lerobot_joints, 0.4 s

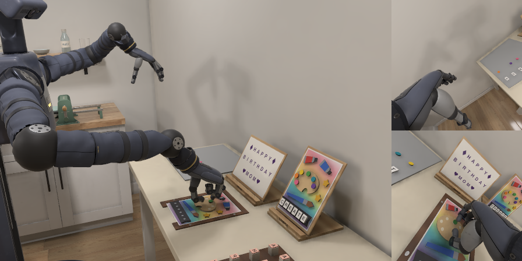R joints 41 75 -54 97 63 -45 24, 543 -436 12, 0 0 -100, 100 4 0, 10, tips 18 29 107, 18 63 108, 6 45 64, -10 42 56, -22 42 51. L joints 98 49 -71 120 72 -96 67, 498 168 280, 0 0 -100, -100 0 0, 96, tips 15 12 123, 21 -106 124, 4 -106 125, -13 -107 122, -28 -104 102. Torso joints 633. Camera 254 -1282 495, 28 91 -29, 95 -30 -4
{"right_j1.pos": 41.1, "right_j2.pos": 74.8, "right_j3.pos": -53.7, "right_j4.pos": 97.2, "right_j5.pos": 62.7, "right_j6.pos": -45.4, "right_j7.pos": 23.9, "right_grip.pos": 10, "right_thumb_x.pos": 17.7, "right_thumb_y.pos": 29.1, "right_thumb_z.pos": 107.2, "right_index_x.pos": 18.4, "right_index_y.pos": 62.6, "right_index_z.pos": 108.4, "right_middle_x.pos": 6.2, "right_middle_y.pos": 44.7, "right_middle_z.pos": 64.3, "right_ring_x.pos": -10.3, "right_ring_y.pos": 41.6, "right_ring_z.pos": 56.4, "right_little_x.pos": -22.2, "right_little_y.pos": 42.2, "right_little_z.pos": 51.2, "left_j1.pos": 97.7, "left_j2.pos": 48.6, "left_j3.pos": -71.1, "left_j4.pos": 119.9, "left_j5.pos": 71.7, "left_j6.pos": -96.1, "left_j7.pos": 67.1, "left_grip.pos": 100, "left_thumb_x.pos": 15.1, "left_thumb_y.pos": 12.0, "left_thumb_z.pos": 123.1, "left_index_x.pos": 21.1, "left_index_y.pos": -105.7, "left_index_z.pos": 124.2, "left_middle_x.pos": 4.0, "left_middle_y.pos": -106.2, "left_middle_z.pos": 125.3, "left_ring_x.pos": -12.5, "left_ring_y.pos": -106.9, "left_ring_z.pos": 121.6, "left_little_x.pos": -28.1, "left_little_y.pos": -104.4, "left_little_z.pos": 102.2, "t1.pos": 633.3}

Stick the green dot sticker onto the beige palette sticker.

{"right_j1.pos": 40.1, "right_j2.pos": 75.5, "right_j3.pos": -53.9, "right_j4.pos": 97.6, "right_j5.pos": 62.6, "right_j6.pos": -44.2, "right_j7.pos": 24.3, "right_grip.pos": 14, "right_thumb_x.pos": 17.6, "right_thumb_y.pos": 26.5, "right_thumb_z.pos": 106.6, "right_index_x.pos": 17.7, "right_index_y.pos": 67.3, "right_index_z.pos": 108.4, "right_middle_x.pos": 6.2, "right_middle_y.pos": 43.7, "right_middle_z.pos": 73.2, "right_ring_x.pos": -10.3, "right_ring_y.pos": 40.0, "right_ring_z.pos": 62.9, "right_little_x.pos": -21.3, "right_little_y.pos": 40.9, "right_little_z.pos": 56.0, "left_j1.pos": 97.7, "left_j2.pos": 48.6, "left_j3.pos": -71.0, "left_j4.pos": 120.0, "left_j5.pos": 71.7, "left_j6.pos": -96.1, "left_j7.pos": 67.2, "left_grip.pos": 100, "left_thumb_x.pos": 15.1, "left_thumb_y.pos": 12.0, "left_thumb_z.pos": 123.1, "left_index_x.pos": 21.1, "left_index_y.pos": -105.7, "left_index_z.pos": 124.2, "left_middle_x.pos": 4.0, "left_middle_y.pos": -106.2, "left_middle_z.pos": 125.3, "left_ring_x.pos": -12.5, "left_ring_y.pos": -106.9, "left_ring_z.pos": 121.6, "left_little_x.pos": -28.1, "left_little_y.pos": -104.4, "left_little_z.pos": 102.2, "t1.pos": 633.3}
